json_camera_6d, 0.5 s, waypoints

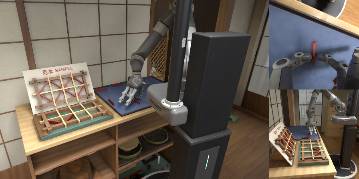R 4 69 1326, -5 92 38, -63 27 -73, 13, tips 0 -19 158, 30 125 157, 0 17 160, -30 125 157. Base. Camera 1432, 3 -91 -41
{"arm": {"position": [0.004, 0.069, 1.326], "rotation": [0.772, 0.275, -0.573, -0.634, 0.266, -0.726], "gripper": 0.013, "thumb": [0.000, -0.019, 0.158], "index": [0.030, 0.125, 0.157], "middle": [0.000, 0.017, 0.160], "ring": [-0.030, 0.125, 0.157]}, "base": [0.000, 0.000, 0.000]}

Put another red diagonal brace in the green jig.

{"arm": {"position": [0.004, 0.073, 1.328], "rotation": [0.768, 0.281, -0.576, -0.639, 0.266, -0.722], "gripper": 0.006, "thumb": [0.000, -0.014, 0.158], "index": [0.030, 0.124, 0.156], "middle": [0.000, 0.012, 0.160], "ring": [-0.030, 0.125, 0.156]}, "base": [0.000, 0.000, 0.000]}
